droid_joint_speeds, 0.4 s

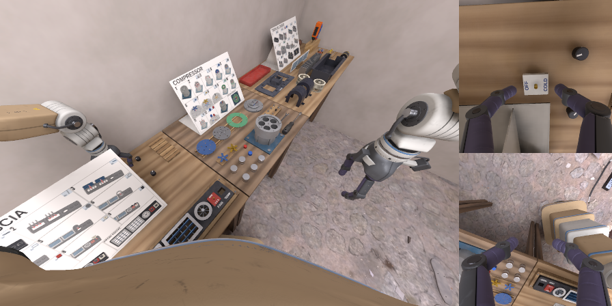R joints 123 48 -119 133 -73 13 3, 297 -301 250, 0 0 -100, -98 21 0, 50, tips 0 -34 146, 0 33 146. L joints 86 54 -124 70 -54 9 -104, 383 501 54, 0 0 -100, 82 -57 0, 56, tips 0 37 146, 0 -36 147. Torso joints 607. Base. Camera 90 6 647, 58 4 -81, 8 -100 0

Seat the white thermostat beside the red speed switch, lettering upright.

[0.00, 0.00, 0.00, 0.00, 0.00, 0.00, 0.00, 0.60, 0.000, 0.000, 0.000, 0.000, 0.000, 0.000, -0.05, -0.03, 0.00, -0.04, 0.04, 0.00, 0.00, 0.55, 0.000, 0.000, 0.000, 0.000, 0.000, 0.000, 0.000, 0.000, 0.000, 0.000]
